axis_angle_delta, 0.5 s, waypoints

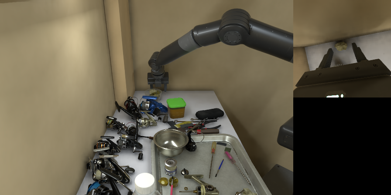R 767 253 783, 35 -32 -88, -67 -74 1, 62. Camera -125 1036 1295, 71 -56 -43, -63 -78 -5

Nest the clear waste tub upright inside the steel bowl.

position: 0.3 -0.2 -0.5; rotation: 0.33 -0.47 0.82 0.3
